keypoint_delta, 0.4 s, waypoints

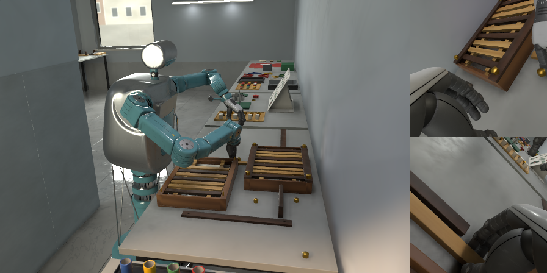R 107 671 1568, 0 100 -1, 20 1 98, 17, tips 15 31 125, 24 63 125, 6 63 125. L 139 548 1765, 0 100 0, -85 0 53, 25, tips 15 -26 124, 23 -67 125, 6 -67 125. Base. Camera 686, -1 33 95, 100 4 0

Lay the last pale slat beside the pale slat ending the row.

R500494499503500517497500487t501513496i499493498m499493497 L501501500495500502502500496t500500500i500500500m500501500 B500499500
